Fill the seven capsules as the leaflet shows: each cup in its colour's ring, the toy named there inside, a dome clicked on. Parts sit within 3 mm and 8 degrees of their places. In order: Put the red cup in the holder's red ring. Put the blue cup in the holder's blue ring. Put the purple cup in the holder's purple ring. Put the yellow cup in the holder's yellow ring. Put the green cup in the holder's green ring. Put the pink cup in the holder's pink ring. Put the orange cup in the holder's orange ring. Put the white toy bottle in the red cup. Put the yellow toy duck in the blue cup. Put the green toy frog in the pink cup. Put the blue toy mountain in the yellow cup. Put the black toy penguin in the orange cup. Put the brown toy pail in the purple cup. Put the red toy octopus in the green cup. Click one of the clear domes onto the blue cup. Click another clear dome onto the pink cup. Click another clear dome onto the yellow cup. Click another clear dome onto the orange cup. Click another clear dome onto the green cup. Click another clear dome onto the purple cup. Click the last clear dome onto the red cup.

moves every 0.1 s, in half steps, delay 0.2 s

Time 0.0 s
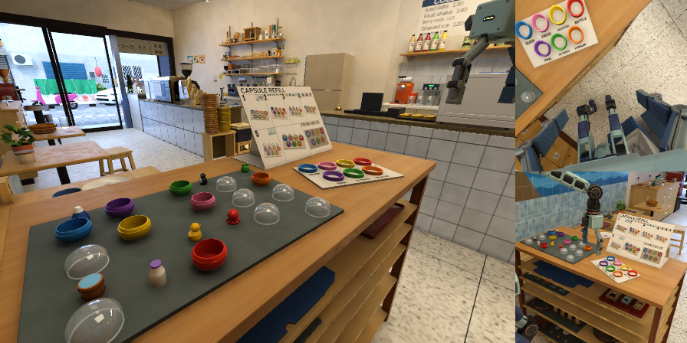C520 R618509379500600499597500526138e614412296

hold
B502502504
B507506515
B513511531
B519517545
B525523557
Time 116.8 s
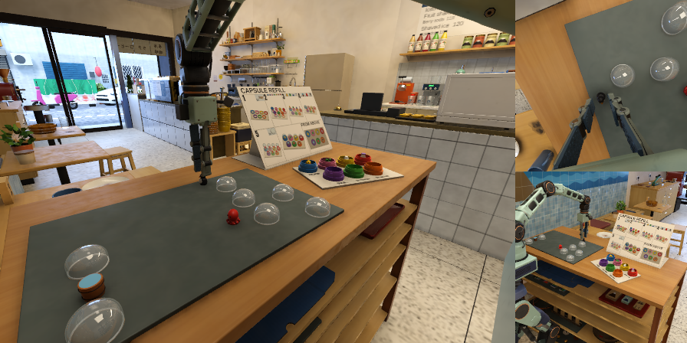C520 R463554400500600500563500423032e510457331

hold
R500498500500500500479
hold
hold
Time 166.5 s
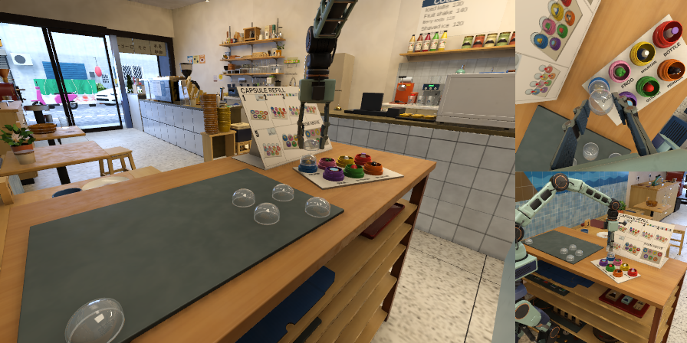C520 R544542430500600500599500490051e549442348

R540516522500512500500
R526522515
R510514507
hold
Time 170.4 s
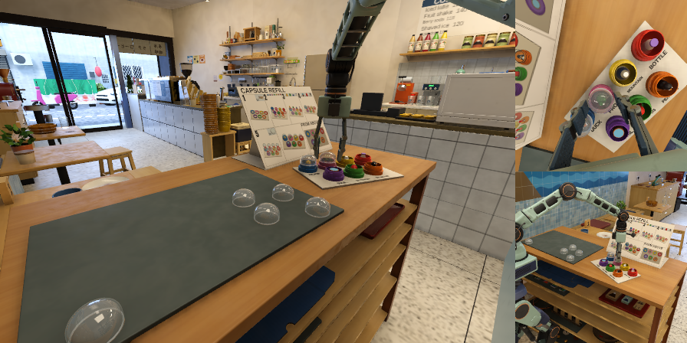C520 R559553439500600500596500474060e555451357

R500488500
hold
R500500500
R500500500500500500460
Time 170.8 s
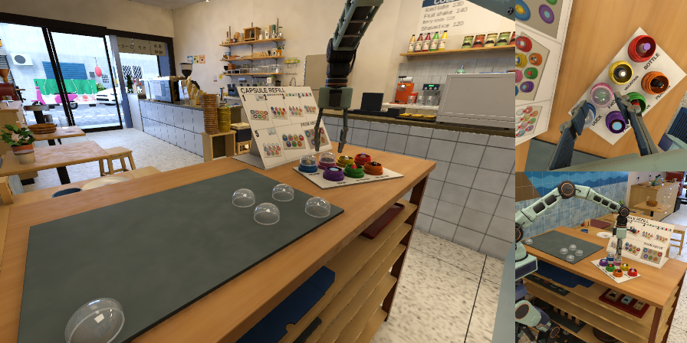C520 R559547439500600500596500474059e555449356

R500500500500500500460
R500500500500500500460
hold
hold
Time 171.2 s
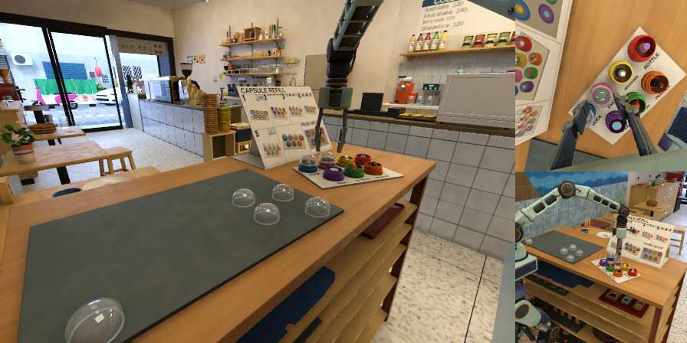C520 R559547439500600500596500474049e555449356

hold
R500504500
R500512500
R500520500
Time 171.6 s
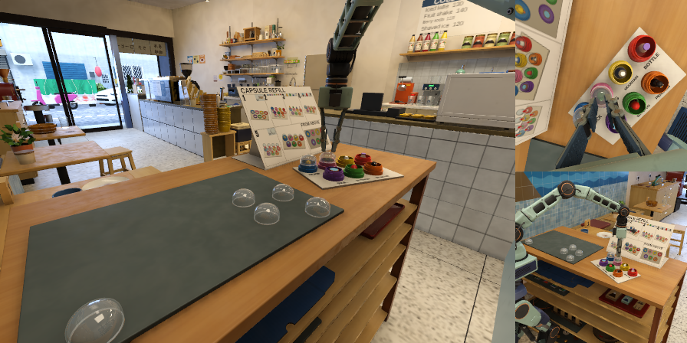C520 R559547439500600500596500474018e555449356

R500522500
R500530500
R500536500
R498538499
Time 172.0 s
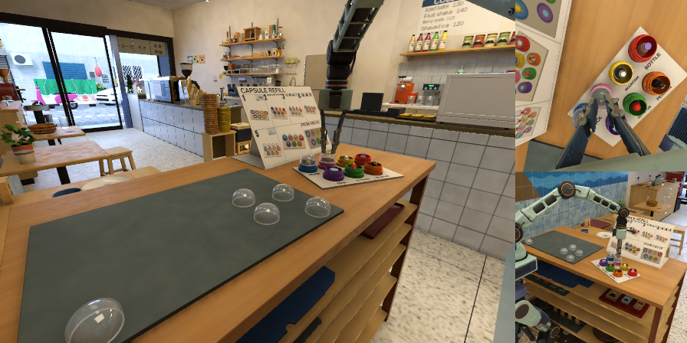C520 R559549439500600501596500474018e555450356

R498538499498500499497
R498528499498500499508
R498512499
R500500500497500501490
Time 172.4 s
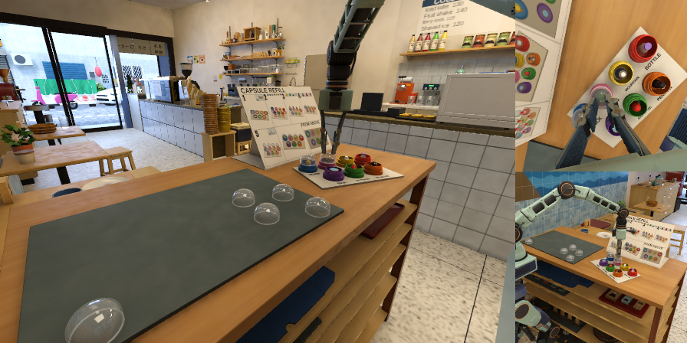C520 R559549439500600502597500474019e555450356

R500492500497500501491
R500490500499500502540
R500492500500500500540
R500496500500500500540
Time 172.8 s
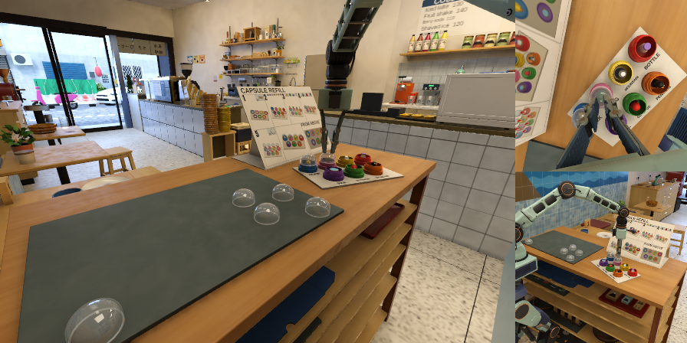C520 R559548439500600500597500474009e555449356

R500500500500500500535
hold
R500500500
hold
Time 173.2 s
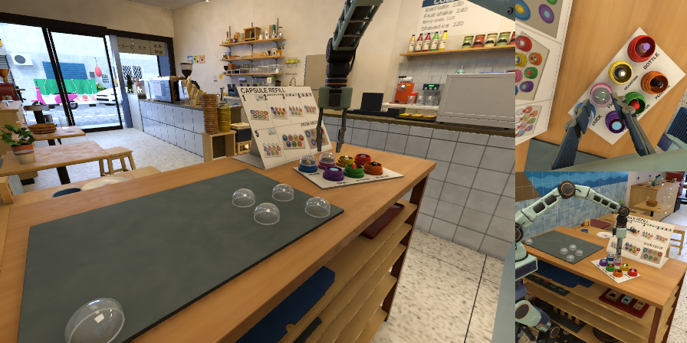C520 R559547439500600500597500474054e555449355

hold
R500510500
R500526500
R500534500
R500532500
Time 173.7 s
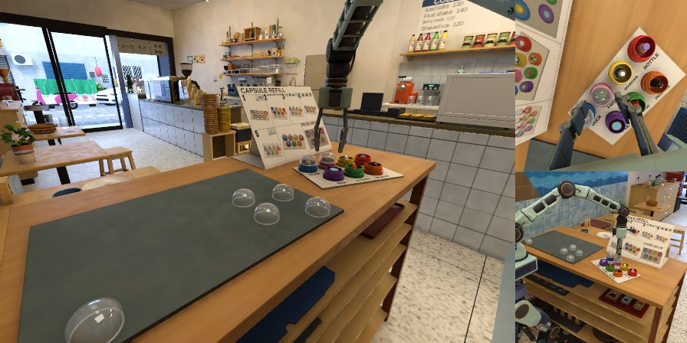C520 R559548439500600500597500474061e555449356

R500522500
R500512500
R500504500
R500502500
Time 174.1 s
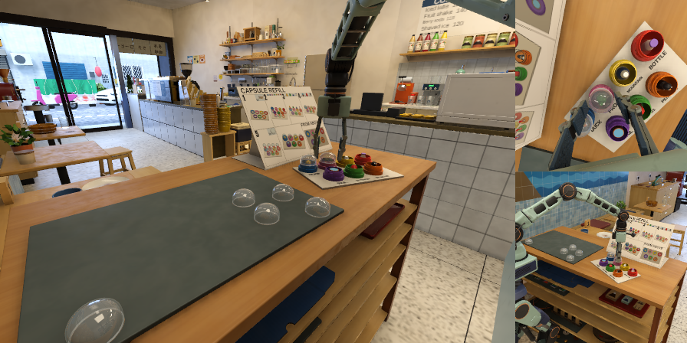C520 R559554439500600500597500474061e555452357

R500500500500500500490
R500500500
hold
hold
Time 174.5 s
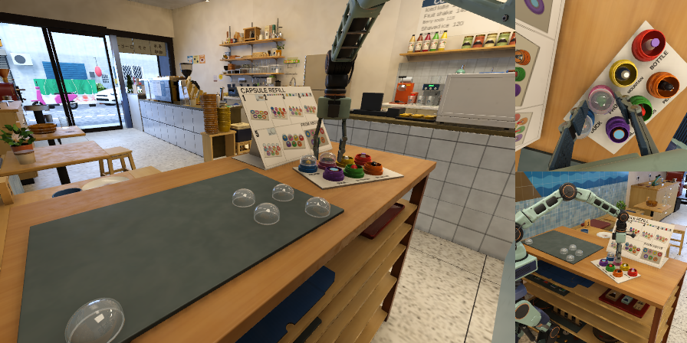C520 R559555439500600500597500474060e555452357

hold
R500494500
R500490500
hold
hold
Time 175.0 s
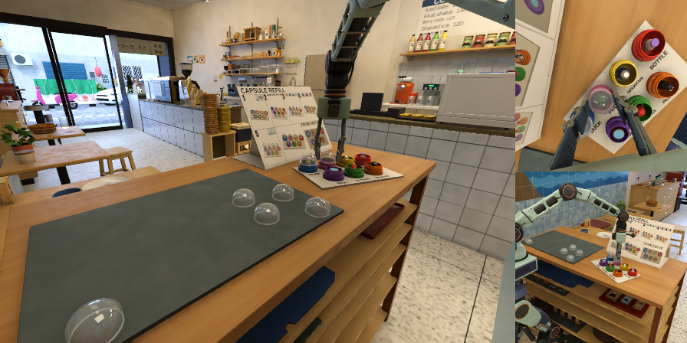C520 R559555439500600500597500474052e555452357

hold
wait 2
R500502500500504500500
R500506500500510500500
R500506500500510500500
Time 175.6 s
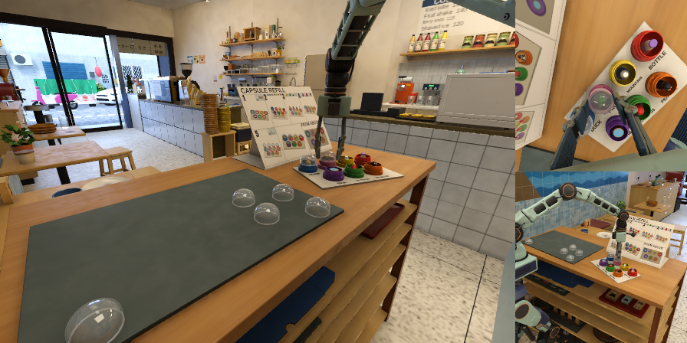C520 R559554439500600500597500474052e555451357

R500506500500508500509
hold
hold
hold
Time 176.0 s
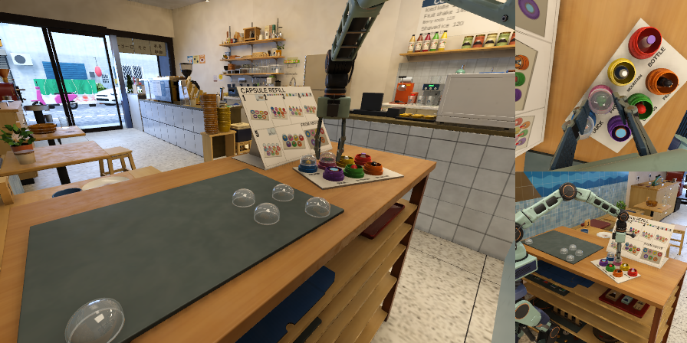C520 R559555439500600500595500468052e555452357

hold
hold
hold
hold
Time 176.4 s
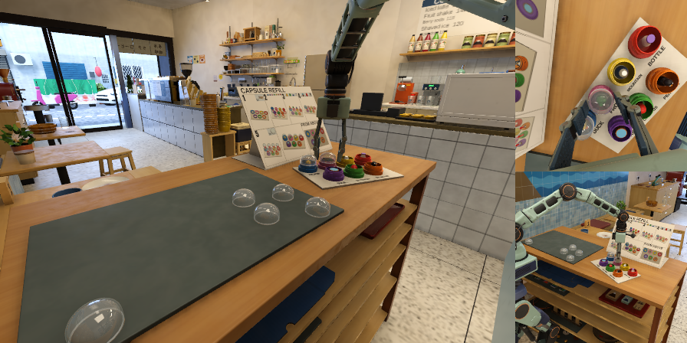C520 R559555439500600500594500467061e555452357

R501474498
R496450495500500500505
R478448478502494501500e483464472
R459464461500488500500e475458462
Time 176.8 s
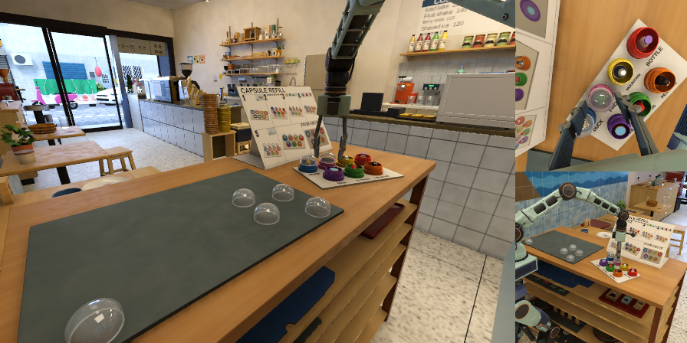C520 R559553439500600500594500467061e555451357

R447476450500478500500e477456458
R445488446500468500500
R437498439498462499500
R427500432498462499500
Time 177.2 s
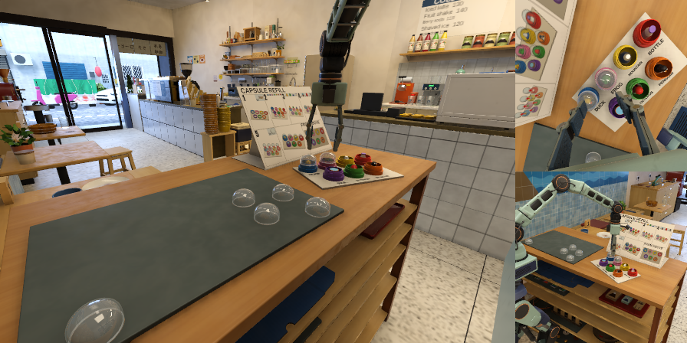C520 R550544430500600501598501479066e551442349

R422500429498464499500
R425500428500464500500
R425500428499464502500
R422500426497464501500
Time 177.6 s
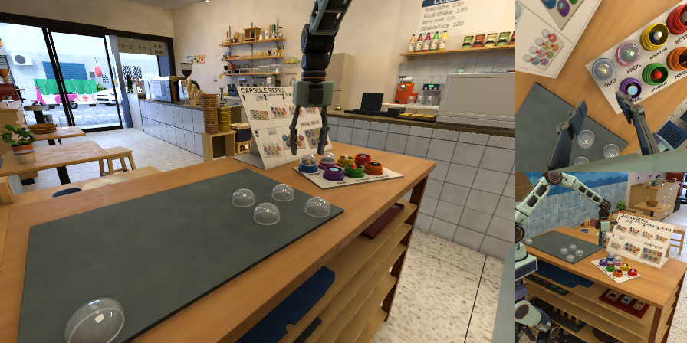C520 R535544415500600501600500508066e546433338

R423500427498464499500
R422500426498464499500
R423500427500464500500
R423500427500464500500
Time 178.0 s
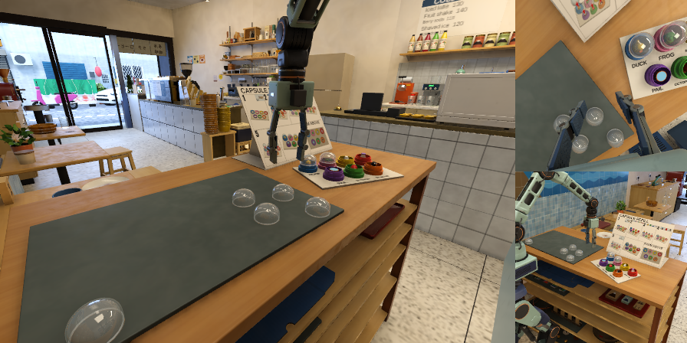C520 R520544400500600501595500532066e543427329

R429502433497464501500
R434504437497464501500
R445508449500470500500
R454512457500476500500
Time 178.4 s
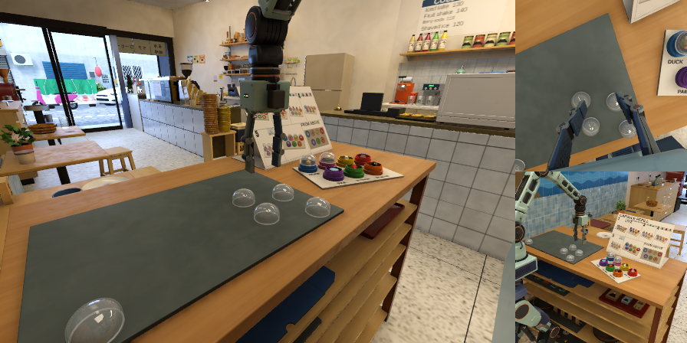C520 R504544384500600501582500557066e540424321

R468520469
R481524482
R489516491499500502500
hold
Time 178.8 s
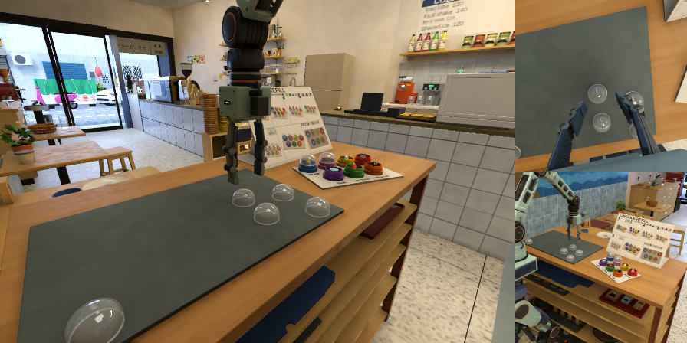C520 R494547375500600501571499570066e537424318

hold
hold
hold
hold
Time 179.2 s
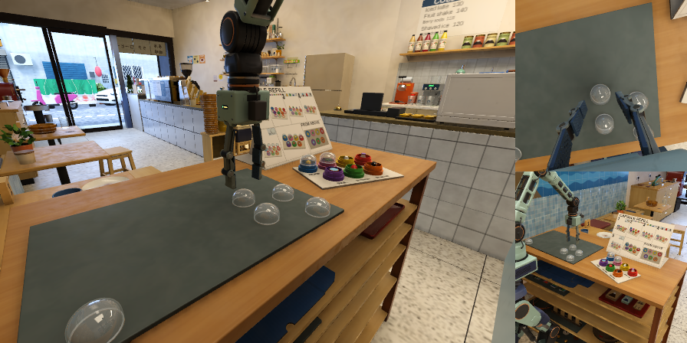C520 R493549374500600500571500570066e536425318

hold
R500504500500494500500
R498512499501488498500
R497520501499482497500
R496526499498482499500
R499534502500488500500
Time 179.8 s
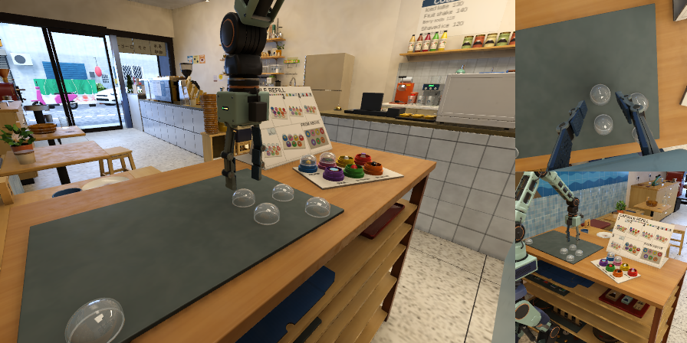C520 R493550374500600501568500573066e536425319

R500540500
R500536500
R500526500
R500514500
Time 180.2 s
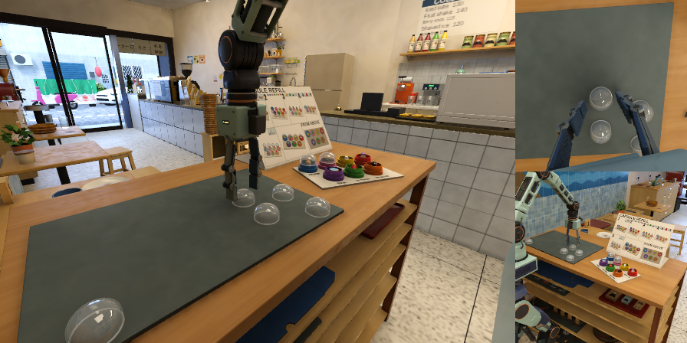C520 R492557373500600500561500579066e534429322

hold
hold
R500500500500500500482
hold
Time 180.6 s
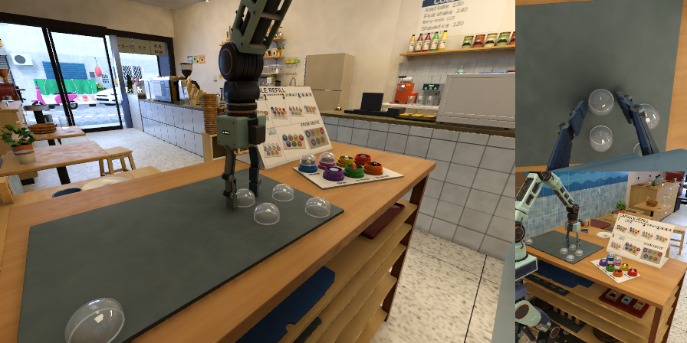C520 R492561374500600500561500579066e532430324

hold
hold
hold
hold
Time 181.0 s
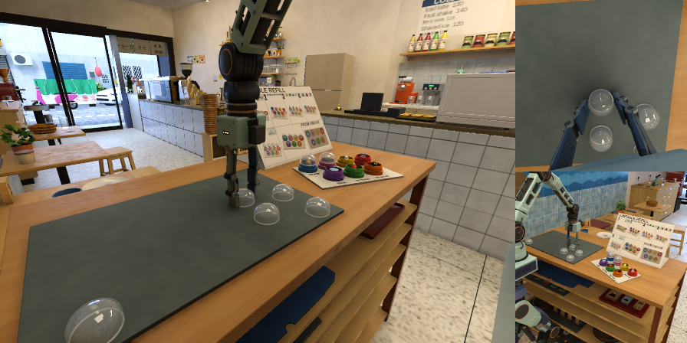C520 R492561374500600500561500579052e532430324

R500500500500500500495
hold
hold
hold
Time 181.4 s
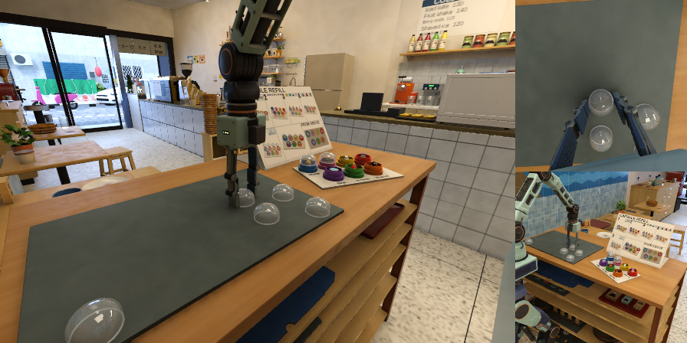C520 R492561374500600500561500579051e532430324

hold
R500476500
R503448502
R515426510
R527422521500504500500
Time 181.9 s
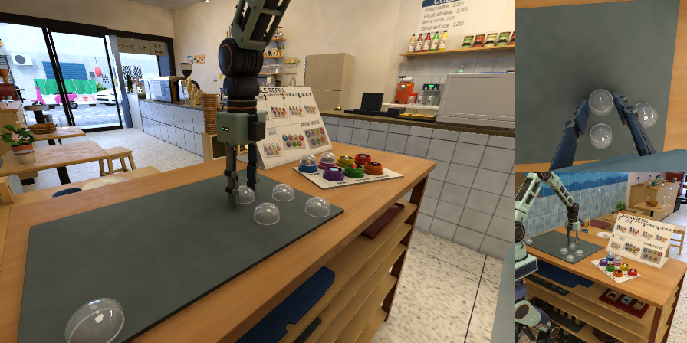C520 R492559374500600500561500579051e533429323

R540442534498514499500
R552468542498524499500
R566488556500532500500
R574494562499534502500
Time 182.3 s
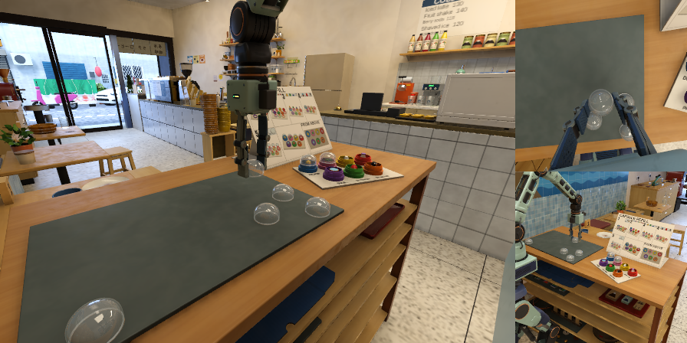C520 R499543379500600500567500574051e540424319

R579498565499534502500
R579500565500534500500
R579502562501532498500
R578502564501528498500
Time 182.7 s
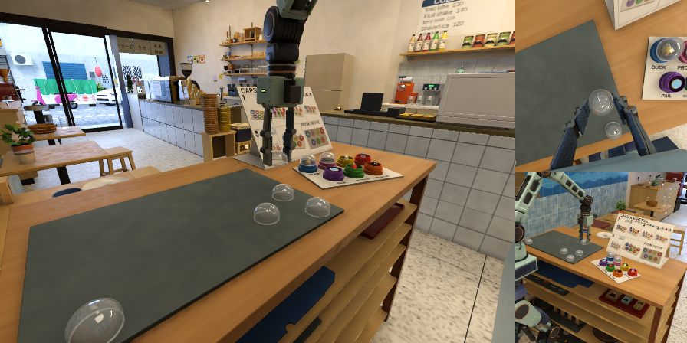C520 R515542393499600499583501555051e544424324

R581500566501530498500
R582500564500532500500
R584500565502532501500e512524539
R581500566502532501500e514528541
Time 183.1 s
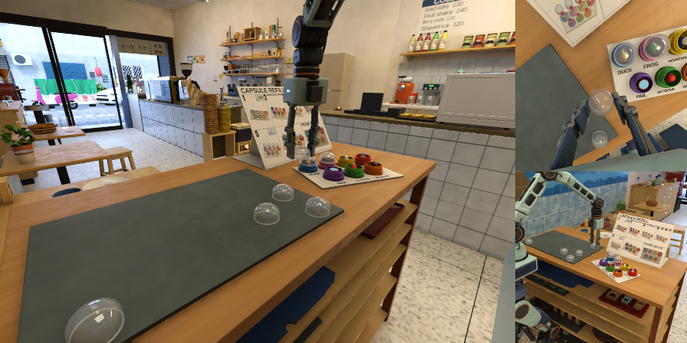C520 R530542405500600499593500537051e548428332

R580500568503532499500e521530545
R583502567501532498500
R582502564501532498500
R580500563503532499500
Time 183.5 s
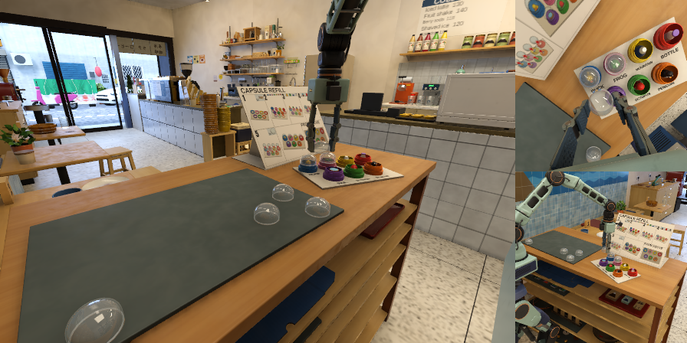C520 R550542422500600499599500510051e552434341

R576500563503532499500
R573504561500532500500
R562510551500528500500
R548514539503520499500
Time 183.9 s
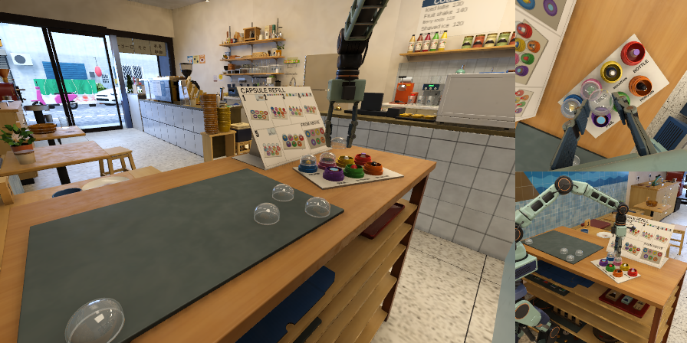C520 R565542434500600500599500489051e558443352

R533516527503512499500
R521520516
R511516509
hold
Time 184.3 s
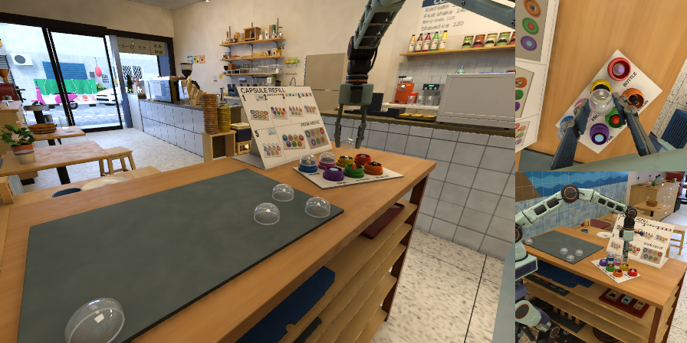C520 R576546444500600500596500473051e564453360

hold
hold
hold
hold
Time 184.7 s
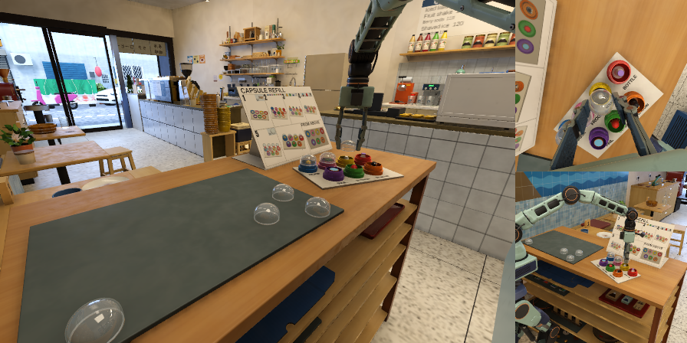C520 R577547445500600500596500473051e565454361

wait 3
R499514502
R497528501
R497534501
R499528502
R500522500
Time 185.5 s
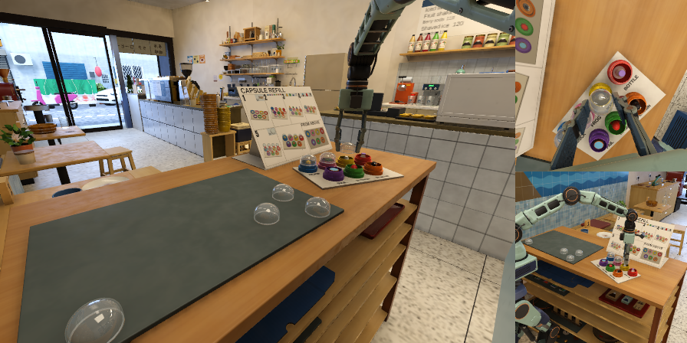C520 R577550445500600500596500473051e564456361

R500516500500500500510
R500508500
hold
hold
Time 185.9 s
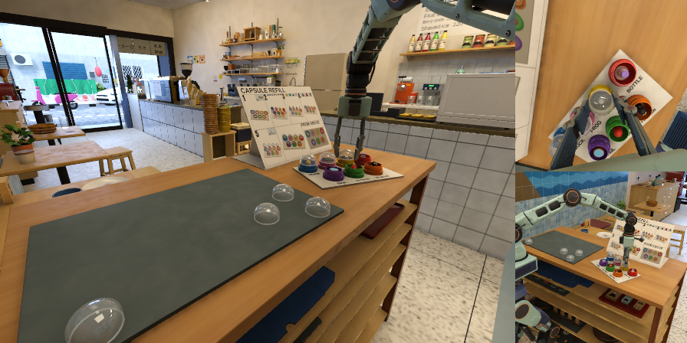C520 R577555445500600500596500473051e564458362

R500500500
hold
R500500500500500500490
hold
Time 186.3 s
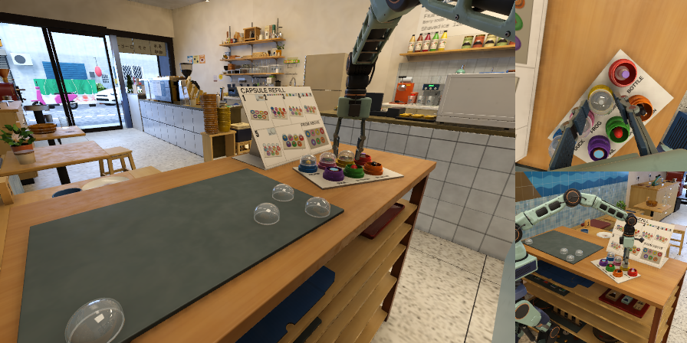C520 R577555445500600500596500473061e564458362

hold
R500500500500500500506
hold
hold
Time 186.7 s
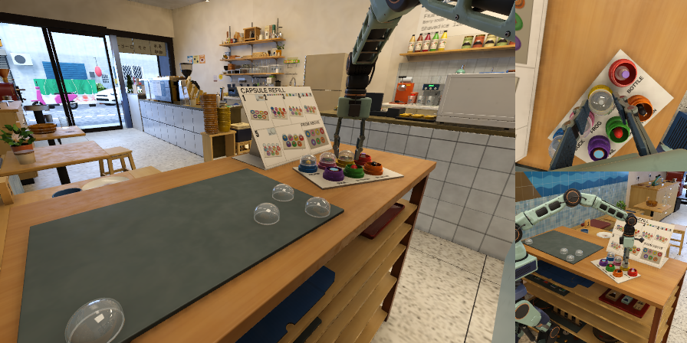C520 R577555445500600500596500473052e564458362

hold
hold
R500492500
R500478500
R500466500
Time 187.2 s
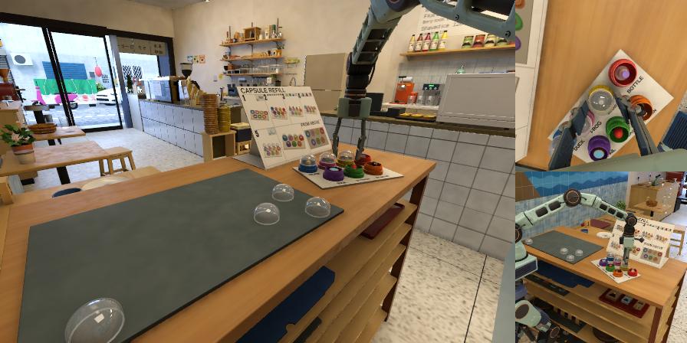C520 R577555445500600500596500473060e564458362

R500460500
R500470500
R500488500
hold
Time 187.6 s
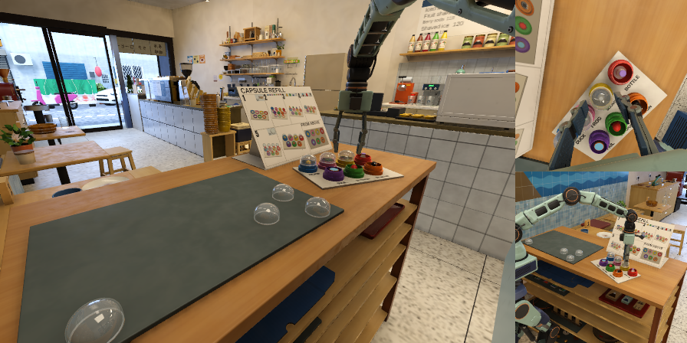C520 R577549445500600500596500473060e565455361

R500500500500500500460
R500500500500500500460
R500500500500500500460
R500500500500500500463
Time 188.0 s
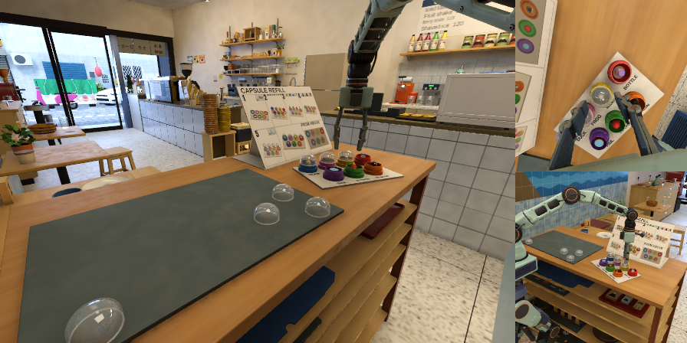C520 R577547445500600500596500473058e565455361

hold
hold
hold
hold
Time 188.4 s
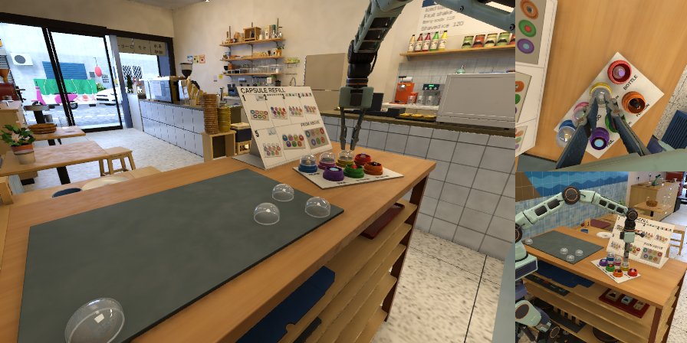C520 R577547445500600500596500473018e565455361

R500502500
R500510500
R498516499
R500520500
R500526500
R500534500
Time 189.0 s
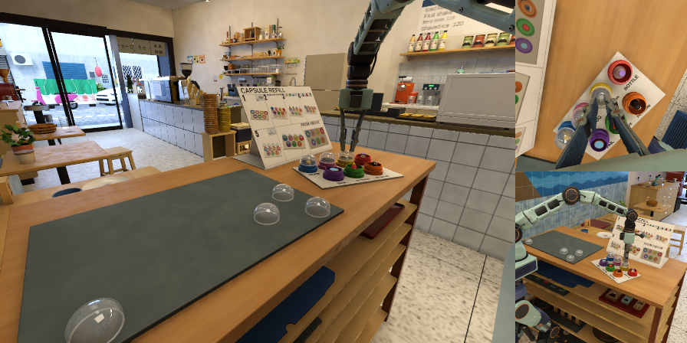C520 R577548445500600500596500473017e565455361

R498538499
R498538499
R498534499
R498518499
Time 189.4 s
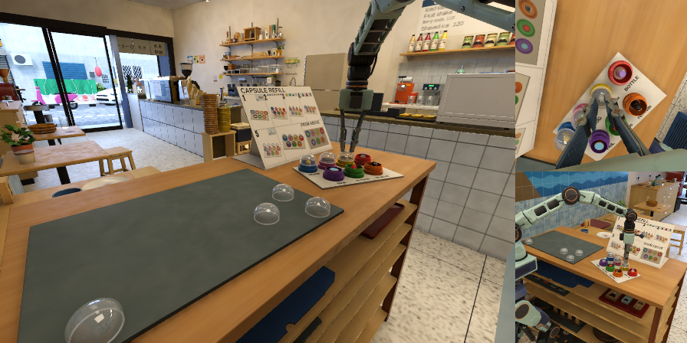C520 R577549445500600501596500473018e565455361

R499504497
R498494499
R500490500499500502540
R500490500500500500540
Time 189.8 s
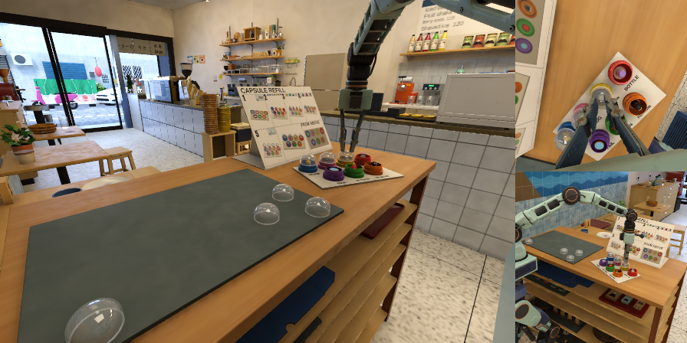C520 R577549445500600500596500473017e565455361

R500496500500500500540
R500498500500500500537
R500500500
hold
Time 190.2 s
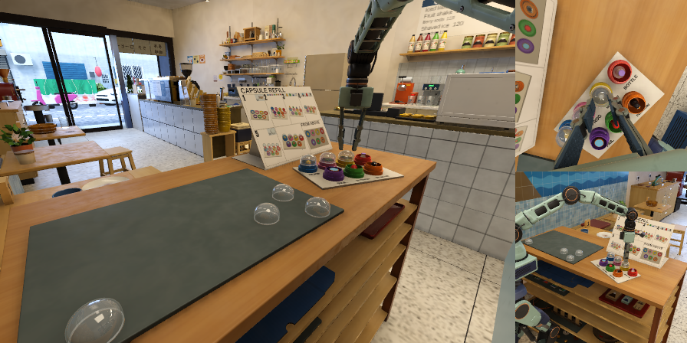C520 R576547445500600500596500473036e565455361

R500504500
R500518500
R500532500
R500534500
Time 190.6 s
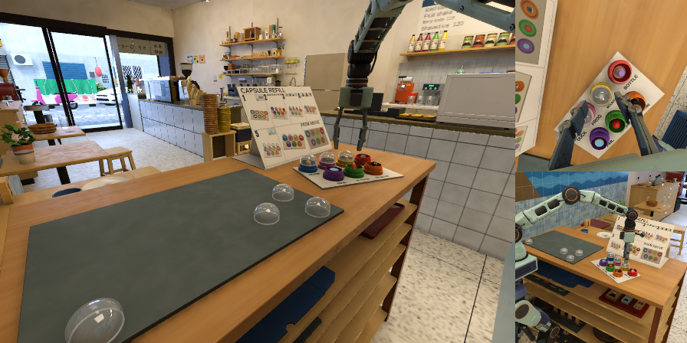C520 R577547445500600500596500473061e565455361

R500526500
R500514500
R500508500
hold
